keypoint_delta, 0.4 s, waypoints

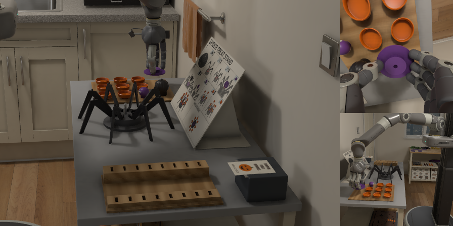R -44 689 2247, 4 100 0, 12 -1 99, 59, tips 0 -41 176, 30 35 178, 0 42 178, -30 35 179. Base. Camera 781, 1 37 93, 100 -3 0

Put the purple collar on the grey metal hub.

R470435364499500515498501485t500532490i500484495m500481497r500484495 B500500500
